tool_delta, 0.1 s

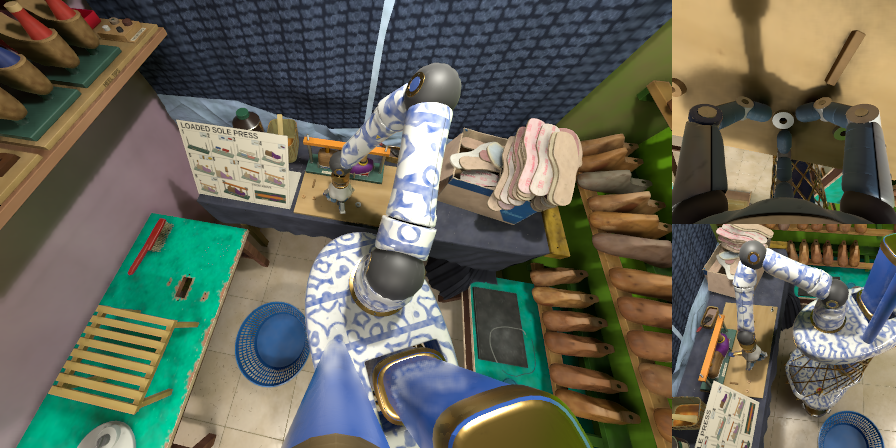R 16 809 453, 0 100 0, 93 0 -36, 30, tips 0 -23 132, 20 12 133, -20 12 133. Base. Head -15 66. Camera 1571, 0 91 41, 100 0 0

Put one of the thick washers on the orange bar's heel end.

R500500500500500500493t500506500i495497500m505497500 B500500500 E500500
